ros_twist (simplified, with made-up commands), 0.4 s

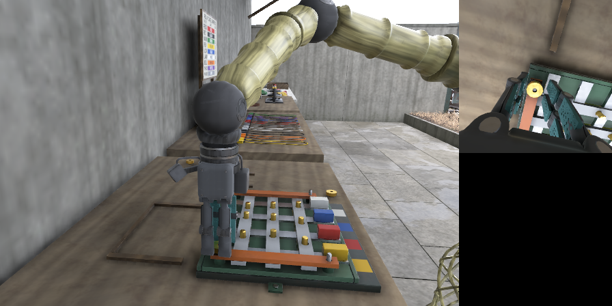R 854 128 71, 0 0 -100, -31 -95 0, 38. Base. Camera 907 664 373, -13 -96 -26, -99 13 1

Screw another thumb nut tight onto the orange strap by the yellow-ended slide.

twist: {linear: {x: 0.000, y: 0.000, z: -0.001}, angular: {x: 0.00, y: 0.00, z: 1.95}}
gripper: {position: 0.038}
cmd_vel: {linear: {x: 0.000, y: 0.000}, angular: {z: 0.000}}
